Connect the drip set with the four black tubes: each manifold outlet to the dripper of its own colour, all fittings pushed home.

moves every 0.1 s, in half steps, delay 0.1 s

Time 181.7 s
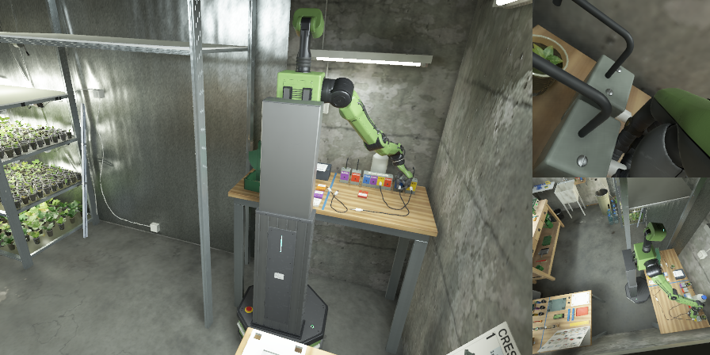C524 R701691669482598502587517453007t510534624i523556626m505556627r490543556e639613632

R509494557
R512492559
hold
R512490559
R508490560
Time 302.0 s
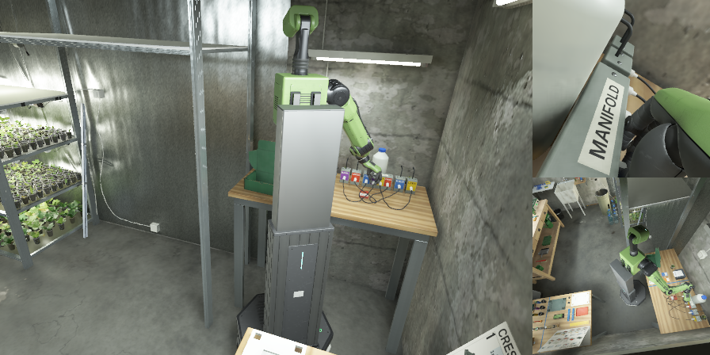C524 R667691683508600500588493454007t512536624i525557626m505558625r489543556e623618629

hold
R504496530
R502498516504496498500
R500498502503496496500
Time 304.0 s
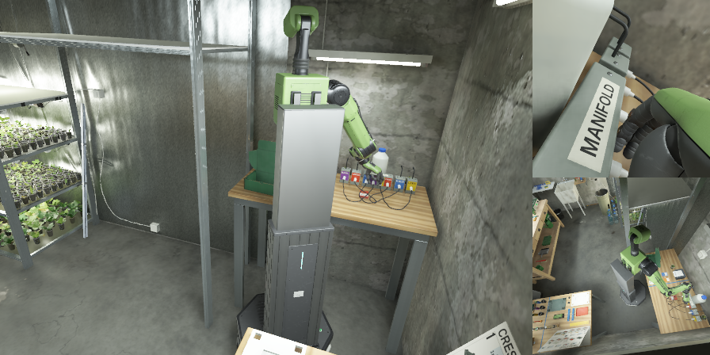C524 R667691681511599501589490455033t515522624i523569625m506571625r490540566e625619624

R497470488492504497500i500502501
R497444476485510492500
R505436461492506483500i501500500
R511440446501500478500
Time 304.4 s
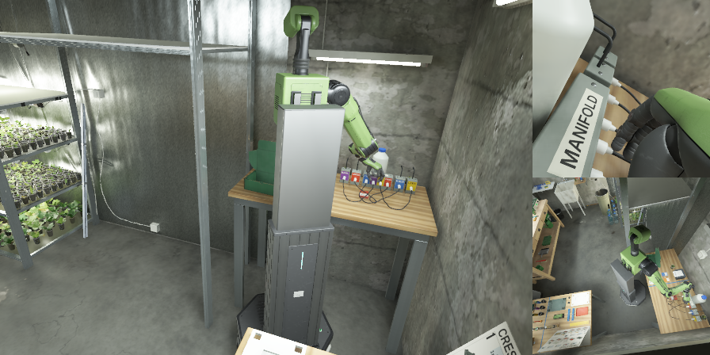C524 R667683678515599494586484452032t515523624i523571626m506570625r490540566e627618623

R508446436509494475500
R498446438511490476500i500499500
R484448440510486481500
R472448441508484485500
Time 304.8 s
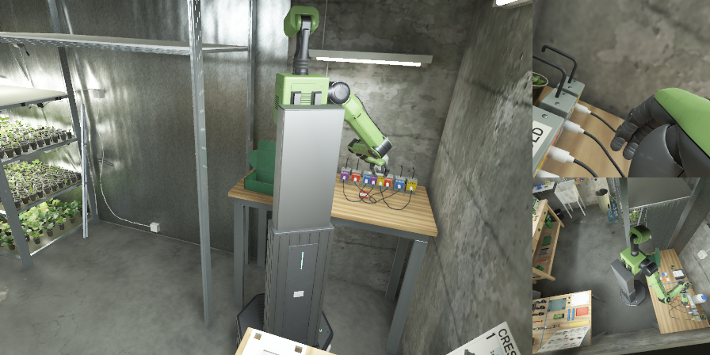C524 R668671666532595502585472456032t515523624i524570626m506570625r490540566e637613608

R460450439509482489500
R454452437509482491500
R452456440505484495500
R457464449504486499500
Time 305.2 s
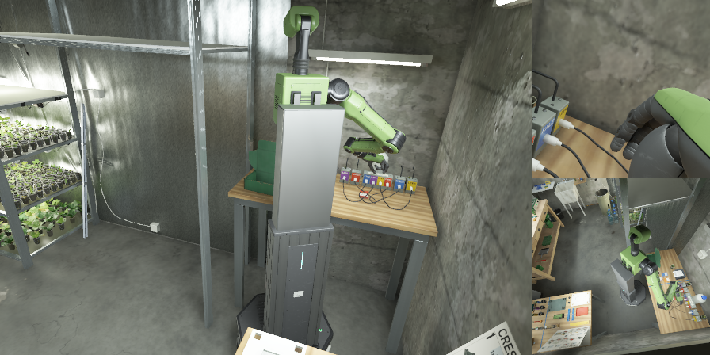C524 R660661654539591512588467465032t515523624i524570626m506570625r490540566e646602595

R472480469
hold
hold
hold
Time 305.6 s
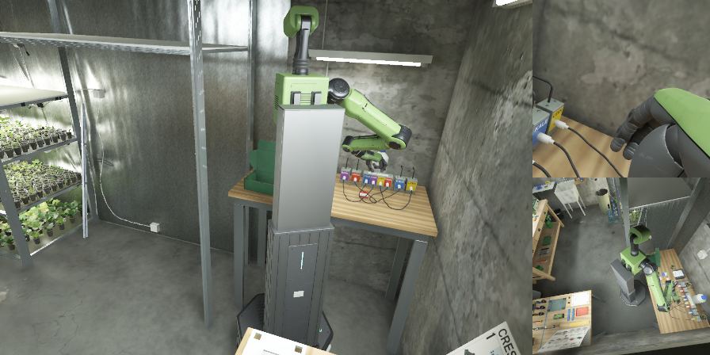C524 R655657648539591515589467469032t515523624i524570626m506570625r490540566e650596591

hold
hold
hold
hold
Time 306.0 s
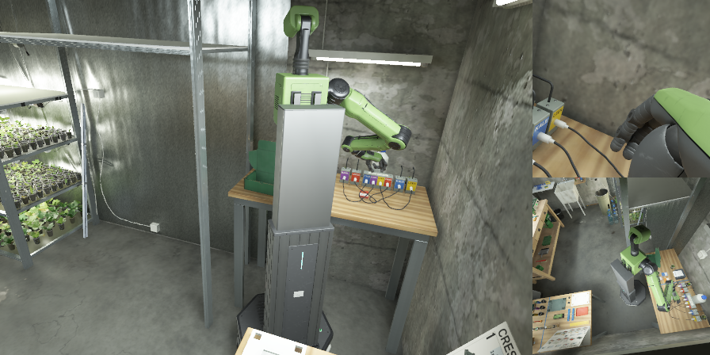C524 R656657649539591515589467469032t515523624i524570626m506570625r490540566e650596591

hold
hold
hold
hold
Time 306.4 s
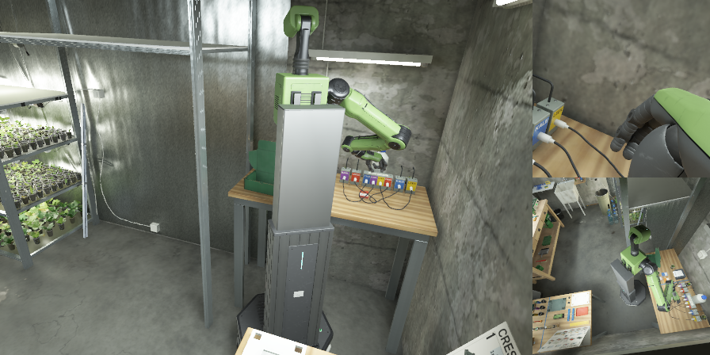C524 R656658649539591515589467469032t515523624i524570626m506570625r490540566e649596591

hold
hold
hold
hold
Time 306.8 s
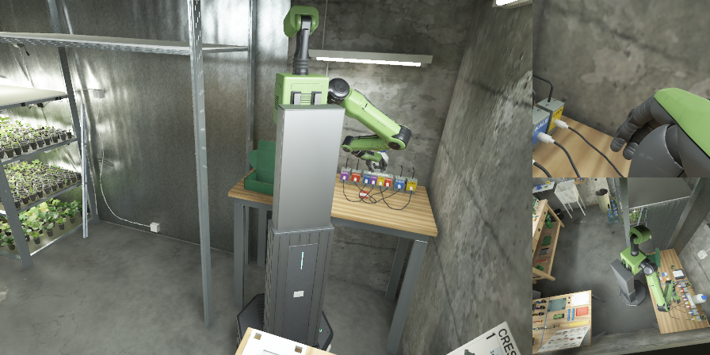C524 R656657649539591515589467469032t515523624i524570626m506570625r490540566e649596591

done
